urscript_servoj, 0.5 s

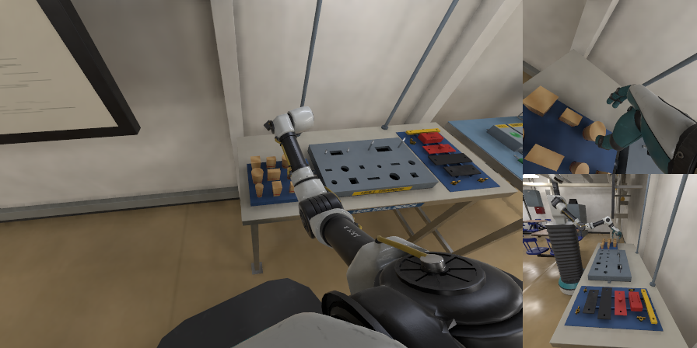R joints 39 15 70 5 -72 10, 626 -377 113, 0 0 -100, 96 -27 0, 66, tips 15 6 124, 24 87 125, 6 87 125, -10 40 66, -21 39 60. Torso joints 448. Base. Head -23 49. Camera 65 -35 672, 61 -25 -75, -39 -92 0
servoj([0.6759, 0.2553, 1.2140, 0.0893, -1.2626, 0.1822])
rq_move(80)
set_thumb([0.015, 0.006, 0.124])
set_index([0.024, 0.087, 0.125])
set_middle([0.006, 0.087, 0.125])
set_ring([-0.010, 0.040, 0.066])
set_little([-0.021, 0.039, 0.060])
set_torso([0.448])
set_base([0.000, 0.000, 0.0000])
set_head([-0.3984, 0.8503])

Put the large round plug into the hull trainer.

servoj([0.6346, 0.2676, 1.1696, 0.0952, -1.1811, 0.1972])
rq_move(79)
set_ring([-0.010, 0.041, 0.066])
set_base([0.000, 0.000, 0.0001])
set_head([-0.3954, 0.8508])
